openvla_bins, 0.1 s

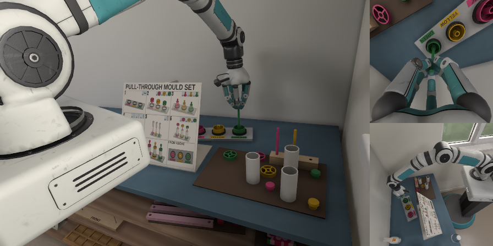R 211 -71 927, 17 91 38, 27 -41 87, 3, tips 0 -8 147, 9 -2 147, 6 9 147, -6 9 147, -8 -1 150. Base. Camera 495, -13 -90 -42

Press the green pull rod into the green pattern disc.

128 128 128 128 128 128 1 128 124 130 134 126 132 132 133 132 125 133 132 121 126 132 128 128 128
